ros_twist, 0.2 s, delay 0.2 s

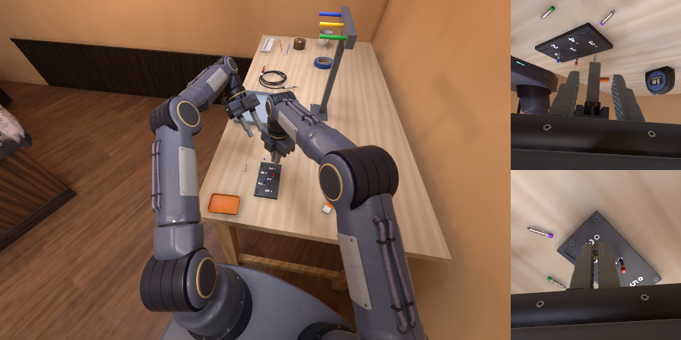R 519 172 60, 1 0 -100, -42 -91 0, 5. L 565 272 119, -30 -64 -71, 91 -42 0, 36. Camera 42 33 626, 56 26 -79, 41 -91 0

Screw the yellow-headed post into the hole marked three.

right_twist: {linear: {x: 0.001, y: -0.001, z: -0.015}, angular: {x: 0.00, y: 0.00, z: 0.00}}
right_gripper: {position: 0.000}
left_twist: {linear: {x: 0.000, y: 0.000, z: 0.000}, angular: {x: 0.00, y: 0.00, z: 0.00}}
left_gripper: {position: 0.036}
